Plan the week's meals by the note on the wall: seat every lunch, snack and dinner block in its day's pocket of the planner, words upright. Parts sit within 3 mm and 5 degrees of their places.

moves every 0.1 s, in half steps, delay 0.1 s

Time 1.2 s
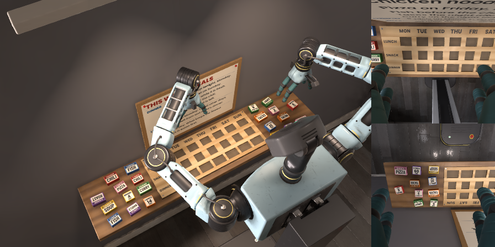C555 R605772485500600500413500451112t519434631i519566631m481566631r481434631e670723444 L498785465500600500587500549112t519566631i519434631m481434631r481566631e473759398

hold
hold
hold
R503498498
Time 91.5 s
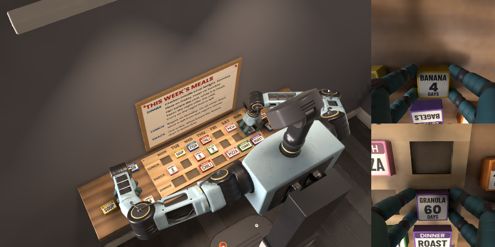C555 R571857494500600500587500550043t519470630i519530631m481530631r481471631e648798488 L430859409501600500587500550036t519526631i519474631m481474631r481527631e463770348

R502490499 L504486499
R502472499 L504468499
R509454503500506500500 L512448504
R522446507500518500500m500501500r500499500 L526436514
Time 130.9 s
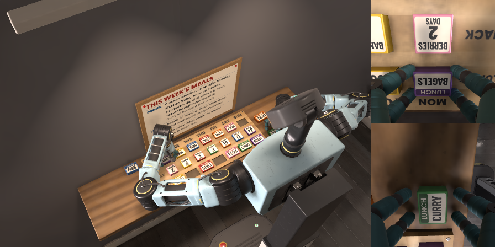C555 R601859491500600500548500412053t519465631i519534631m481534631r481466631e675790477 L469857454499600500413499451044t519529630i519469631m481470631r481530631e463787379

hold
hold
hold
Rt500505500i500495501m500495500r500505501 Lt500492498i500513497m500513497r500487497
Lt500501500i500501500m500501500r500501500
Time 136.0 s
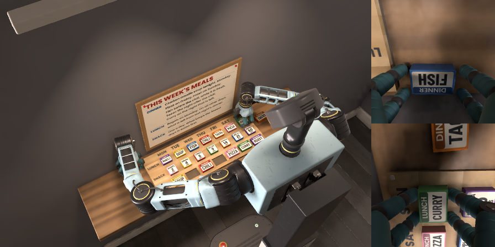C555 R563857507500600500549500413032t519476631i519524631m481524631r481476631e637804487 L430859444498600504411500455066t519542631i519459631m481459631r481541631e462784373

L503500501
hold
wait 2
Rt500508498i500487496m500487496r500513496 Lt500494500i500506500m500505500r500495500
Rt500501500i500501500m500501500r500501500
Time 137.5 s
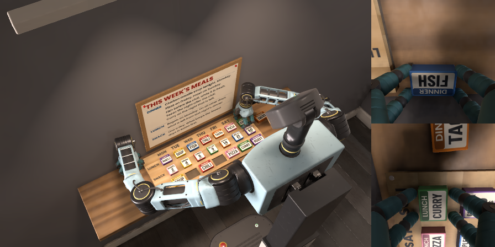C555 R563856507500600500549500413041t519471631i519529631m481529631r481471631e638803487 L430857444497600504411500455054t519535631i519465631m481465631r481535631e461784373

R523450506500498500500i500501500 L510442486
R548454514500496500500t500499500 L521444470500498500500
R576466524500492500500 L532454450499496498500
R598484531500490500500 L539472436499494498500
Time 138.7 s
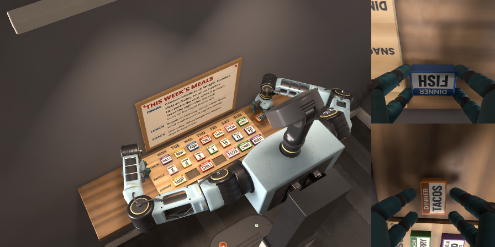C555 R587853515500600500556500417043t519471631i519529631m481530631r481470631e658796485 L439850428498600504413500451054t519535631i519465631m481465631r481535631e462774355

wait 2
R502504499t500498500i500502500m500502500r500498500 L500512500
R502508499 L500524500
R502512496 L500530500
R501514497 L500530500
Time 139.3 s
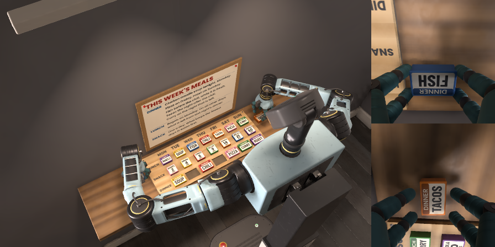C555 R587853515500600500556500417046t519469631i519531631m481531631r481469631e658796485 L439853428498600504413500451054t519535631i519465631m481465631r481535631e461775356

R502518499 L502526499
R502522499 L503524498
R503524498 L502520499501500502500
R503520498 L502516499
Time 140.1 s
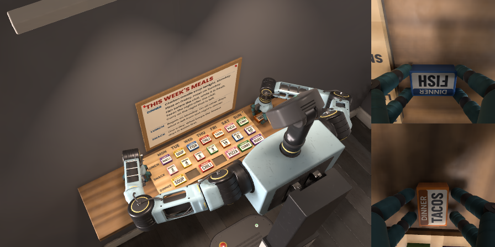C555 R587859515500600500556500417046t519469631i519531631m481531631r481469631e657798485 L439859428497600504413500451054t519535631i519465631m481465631r481535631e462777357

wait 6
L502498499
hold
hold
R501498497
Rt500505500i500495500m500495500r500504500 L502500499t500490498i500516497m500516497r500484497
Lt500498500i500503500m500503500r500497500
Ri500495500m500495500r500504500 Lt500502500i500498500m500498500r500502500
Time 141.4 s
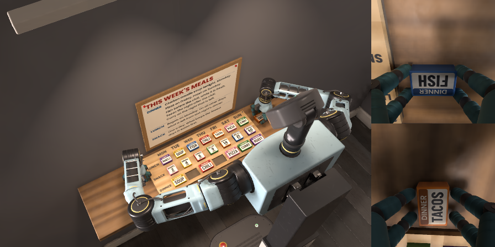C555 R587859515500600500556500417040t519472631i519528631m481528631r481471631e657798485 L439859428497600504413500451055t519536631i519464631m481464631r481536631e462777357

Rt500505500i500495500m500495500r500504500 Lt500504500i500496500m500496500r500504500
Rt500499500i500499500m500495500r500504500
Rt500501500i500498500m500498500r500501500
Rt500507498i500488497m500489497r500511498
Rt500514496i500479493m500480493r500520494
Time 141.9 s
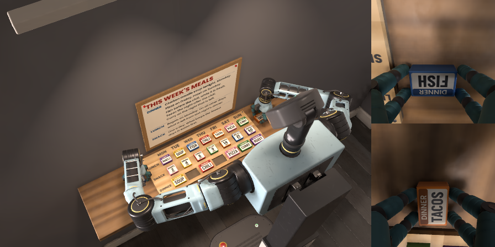C555 R587859515500600500556500417037t519473631i519526631m481526631r481473631e657798485 L438859428497600504413500451062t519539631i519461631m481461631r481539631e462777357

R502492499t500517495i500475491m500475491r500525492 L502490499
R502474499 L502474499
R498454494 L502462499500504500500
R488438482500502500500 L503462498500512500500
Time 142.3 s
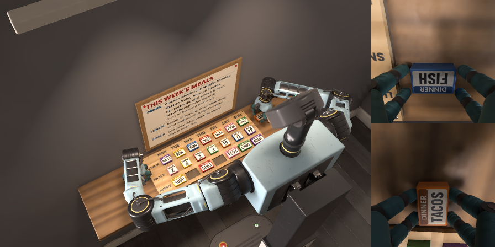C555 R587856515500600500556500417034t519475630i519525631m481525631r481474631e658797485 L438856428497600504413500451063t519539631i519461631m481461631r481539631e462776356

R469436461 L503472498498528501500
R441444433500504500500 L503482498498548501500
R420462409 L500488500496566501500
R406478394500504500500 L500494500496576501500
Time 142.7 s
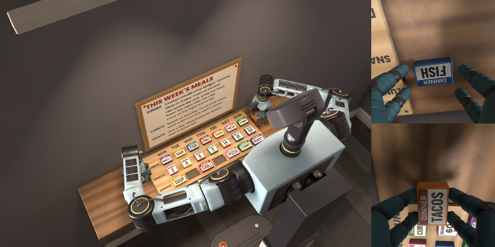C555 R579846506500600500554500416034t519475630i519525631m481525631r481474631e653797487 L439852428498600504404499473063t519539631i519461631m481461631r481539631e462775356

R400490386 L502496499496582501500
R396496384498504501500e400530504 L502498499496584501500
R398498383498504501500e392520504 L503498498498584501500
R398498383498504501500e387504508 L503498498498584501500
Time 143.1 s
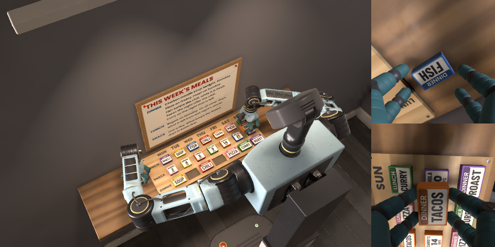C555 R562845487500600500552500415034t519475630i519525631m481525631r481474631e637803488 L439852428499600502402498520063t519539631i519461631m481461631r481539631e461775357

R398498383500504500500e384494505 L503498498497584499500
R398498383e376488498 L502498499497586499500
R400504386498504501500e380496482 L502500499497584499500
R408510393499504503500 L503502498497578499500
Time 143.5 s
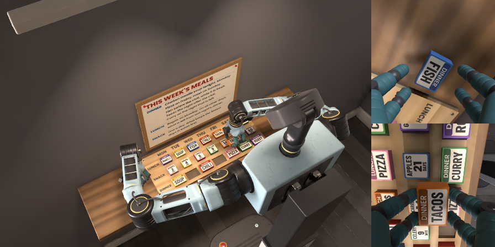C555 R544845468501600500551500414034t519475630i519525631m481525631r481474631e617802487 L439852428500600501423499564063t519539631i519461631m481461631r481539631e461775357

R419518407 L503502498497568499500
R441526429499502503500 L504502499498552501500
R462528453 L504502499500534500500
R482520476 L504502499
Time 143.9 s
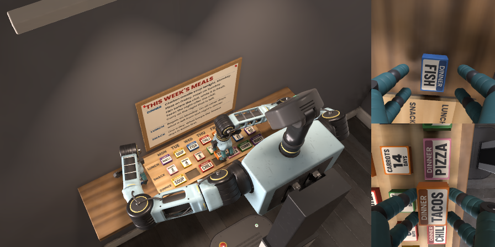C555 R532849455501600500549500413034t519475630i519525631m481525631r481474631e604804481 L439853428500600500448500586063t519539631i519461631m481461631r481539631e461776358

hold
L503500501500502500500
hold
hold
hold
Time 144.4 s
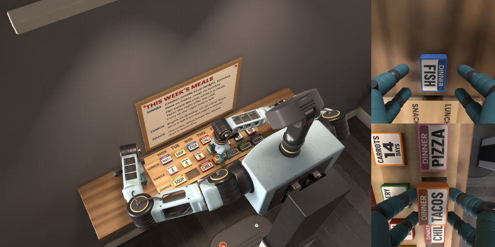C555 R531850453500600500549500413034t519475630i519525631m481525631r481474631e603804480 L439853428500600500451500587063t519539631i519461631m481461631r481539631e461776358

hold
hold
R504500499
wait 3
R505510497 L504506499
R505522497498498501500 L504512499501500502500
R505528497 L504520499
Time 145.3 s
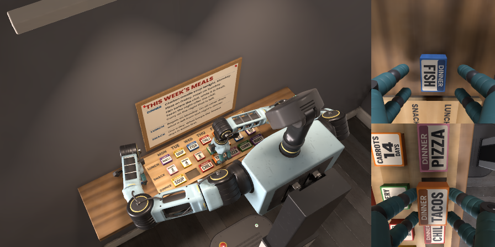C555 R532851453500600500549500413034t519475630i519525631m481525631r481474631e603805480 L439854428500600500451500587063t519539631i519461631m481461631r481539631e461776358

R503526498 L502522499
R503522498 L502522499
R502516499 L502520499
R504510499
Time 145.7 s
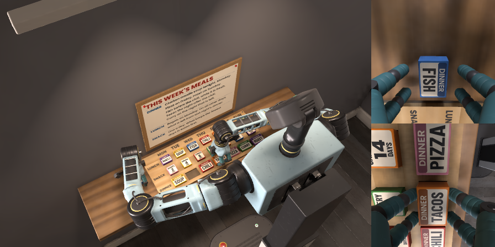C555 R532856453500600499550499413034t519475630i519525631m481525631r481474631e604806480 L439858428500600500451500587063t519539631i519461631m481461631r481539631e461777359

hold
L503500501
hold
R502500499
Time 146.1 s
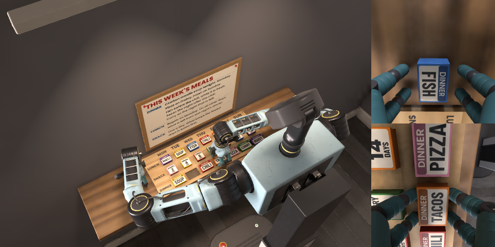C555 R532857453500600499550500413034t519475630i519525631m481525631r481474631e604806480 L439859428500600500451500587063t519539631i519461631m481461631r481539631e461778359

hold
Rt500508499i500488497m500488497r500513497 Lt500495501i500505500m500505500r500495500
Rt500499500i500499500m500499500r500499500
Rt500498500i500502500m500502500r500498500 Lt500495500i500505500r500495500
Rt500497500i500503500m500503500r500497500 Lt500495500i500505500m500505500r500495500
Lt500495500i500505500m500505500r500495500
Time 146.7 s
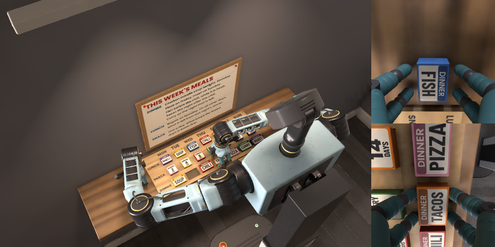C555 R532857453500600499550500413039t519473631i519527631m481527631r481472631e604806479 L439859428500600500451500587053t519534631i519465631m481465631r481535631e461778359

Rr500498500 Lt500495500i500505500m500505500r500495500
Rt500499500 Lt500495500i500505500m500505500r500495500
Rr500498500 Lt500494500i500505500m500505500r500495500
Rt500499500 Lt500495500i500505500m500506500r500495500
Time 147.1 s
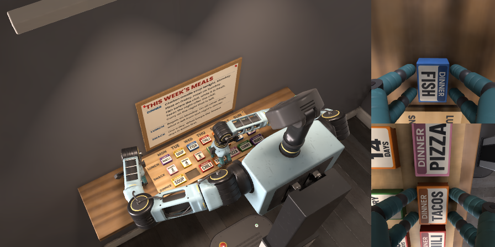C555 R532857453500600499550500413041t519472631i519528631m481528631r481471631e604806479 L439859428500600500451500587041t519528631i519471631m481470631r481529631e461778359

Rt500499500 Lt500494500i500506500m500506500r500495500
Lt500500499i500501500m500501500r500494500
Rr500499500 Lt500495498i500507498m500507498r500494498
Lt500489496i500517495m500517495r500485495
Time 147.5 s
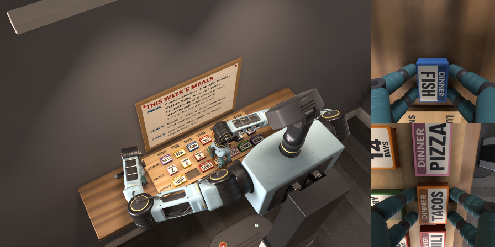C555 R532857453500600499550500413042t519471631i519529631m481528631r481470631e604806479 L439859428500600500451500587037t519525631i519472632m481473632r481526632e461778359

Lt500483495i500525491m500526491r500477491
R503490501 L503488498t500483495i500526491m500526491r500476491
R503470501 L503470498
R511454505i500501500m500501500 L512450499
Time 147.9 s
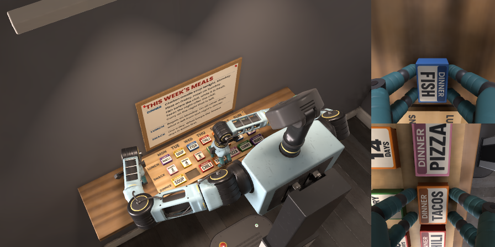C555 R532855453500600499550500413042t519471631i519529631m481528631r481470631e604806480 L439857428500600500451500587034t519524630i519474631m481474631r481524631e461777359

R524446515 L526438502
R549450534i500501500 L555438507
R582460558i500501500m500501500 L589448511
R607464578 L617466513
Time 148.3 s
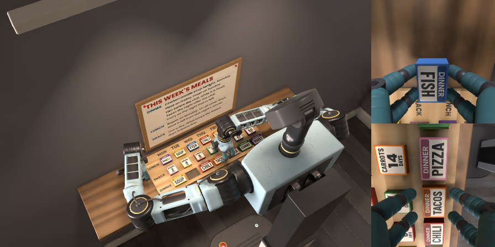C555 R538847458499600499550500413043t519471631i519529631m481529631r481470631e610803484 L446848429499600501451499587034t519524630i519474631m481474631r481524631e461774356

R622458589e623456555 L633482515
R627450593e629444549 L640494515
R627442593501500497500 L641498514
R629442592 L641500514
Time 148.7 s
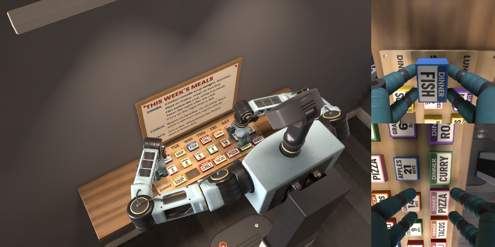C555 R558840473499600499550500413043t519471631i519530631m481530631r481470631e632796493 L468846432499600500451499587034t519524630i519474631m481474631r481524631e461775357

R629440592 L643500516e497530545
R626442592 L638504516e499536556
R620446586 L628510516e502542561
R599454573 L609520512e506544556
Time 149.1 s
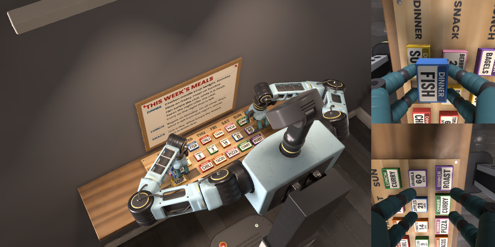C555 R578830488499600499550500413043t519471631i519530631m481530631r481470631e655786492 L490847434499600500451499587034t519524630i519474631m481474631r481524631e461781365

R574466554 L579526507
R545478532502502499500 L550524503
R524488515 L524516501
hold
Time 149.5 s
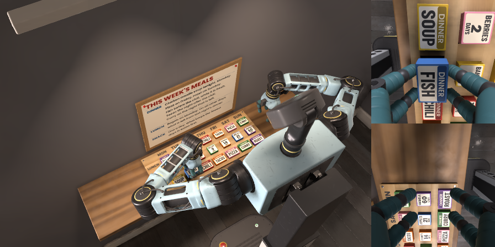C555 R588826495499600500550500413043t519471631i519530631m481530631r481470631e664780489 L501851436499600500451500587034t519524630i519474631m481474631r481524631e462786370

hold
hold
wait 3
R498500497 L499500496
hold
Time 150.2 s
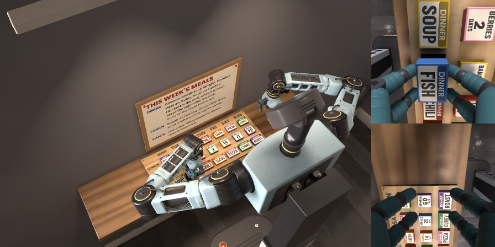C555 R588826495500600500549500413043t519471631i519530631m481530631r481470631e664780489 L501851436500600500451500587034t519524630i519474631m481474631r481524631e462786370

hold
hold
hold
L500510500
L499520503498502501500
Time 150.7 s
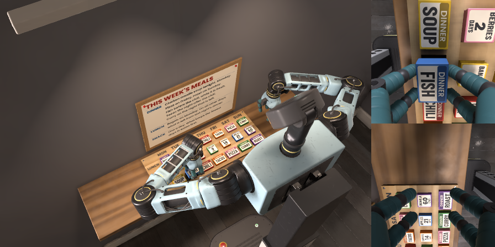C555 R588826495500600500549500413043t519471631i519530631m481530631r481470631e664780489 L501851435500600500451500587034t519524630i519474631m481474631r481524631e462786370

L501526502
L500526500
L501522497t500485496m500526490
L501516497
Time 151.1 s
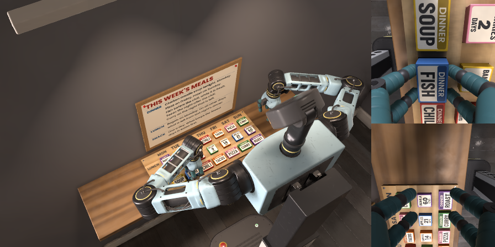C555 R588826495500600500549500413043t519471631i519530631m481530631r481470631e664780489 L501856436499600499452500588034t519524630i519474631m481474631r481524631e463788371

hold
L502504499
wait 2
Lt500488497i500520494m500520494r500482495
Lt500496499i500507498m500507498r500494498
Lt500501500i500499500m500499500r500501500
Lt500503500i500497500m500497500r500503500
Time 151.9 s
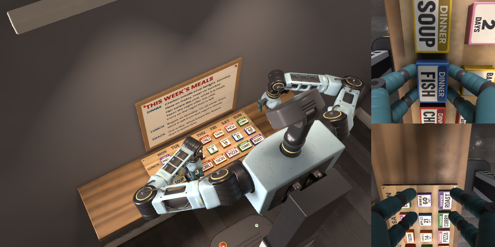C555 R588826495500600500549500413043t519471631i519530631m481530631r481470631e664780489 L501857436499600500452500588036t519525631i519473631m481473631r481526631e463788371

Lt500503500i500497500m500496500r500503500
Lm500497500r500503500
Li500498500
Lt500501500
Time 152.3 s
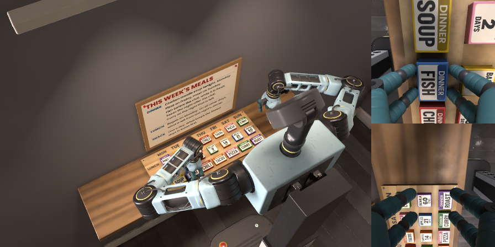C555 R588826495500600500549500413043t519471631i519530631m481530631r481470631e664780489 L501857436499600500452500588042t519528631i519470631m481471631r481528631e463788371

L501498497m500498500r500502500
L501482497r500502500
L498462497i500501500
L487450494t500501500m500500501
L468448488
L435444478m500501500
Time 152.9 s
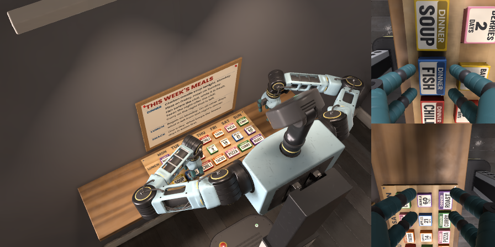C555 R588826495500600500549500413043t519471631i519530631m481530631r481470631e664780489 L500851436499600500452500588043t519529631i519470631m481469631r481530631e462785369

L405434469t500501500
L385422464502498499500
L377416459
L380414460
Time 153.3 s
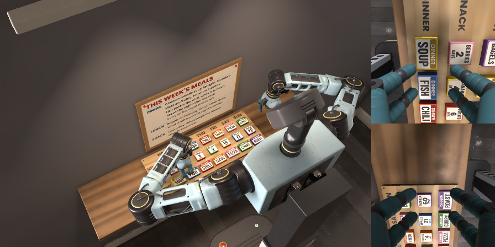C555 R588826495500600500549500413043t519471631i519530631m481530631r481470631e664780489 L484840431500600500451500587043t519530631i519470631m481470631r481530631e461774357

L390420465
L415436473
L442456481
L468476488
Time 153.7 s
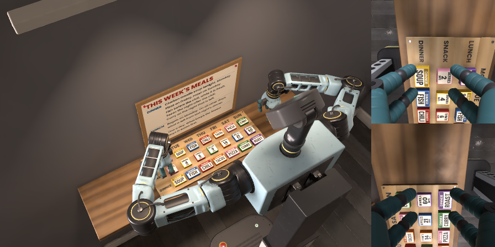C555 R588826495500600500549500413043t519471631i519530631m481530631r481470631e664780489 L467828426500600501451499587043t519530631i519470631m481470631r481530631e463766349

hold
hold
hold
hold
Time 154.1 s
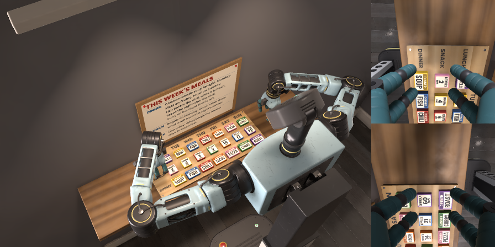C555 R588826495500600500549500413043t519471631i519530631m481530631r481470631e664780489 L464826425500600500451500587043t519530631i519470631m481470631r481530631e463766348

hold
hold
hold
hold
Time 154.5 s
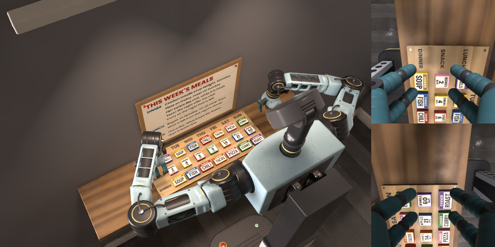C555 R588826495500600500549500413043t519471631i519530631m481530631r481470631e664780489 L464826425500600500451500587043t519530631i519470631m481470631r481530631e463766348

hold
hold
hold
hold
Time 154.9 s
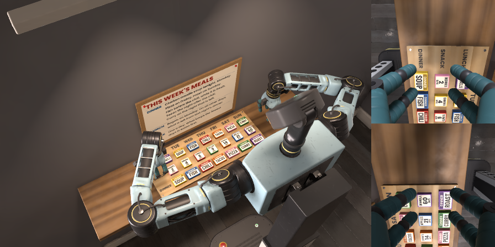C555 R588826495500600500549500413043t519471631i519530631m481530631r481470631e664780489 L464826425500600500451500587043t519530631i519470631m481470631r481530631e463766348

done
